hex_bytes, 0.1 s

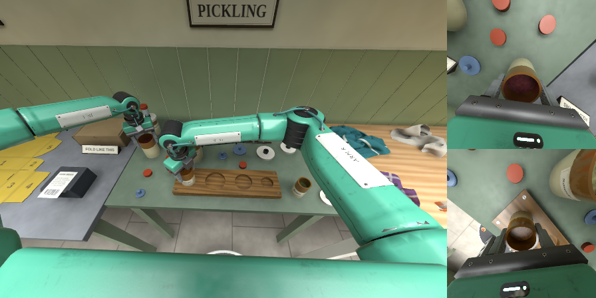R -149 512 327, 0 100 0, 57 0 82, 59. L -363 510 500, 0 100 0, -91 0 -42, 71. Base. Camera 592, 0 74 67, 100 0 0

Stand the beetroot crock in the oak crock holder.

7FE80180D8008008005918008008008008008006FB800800800
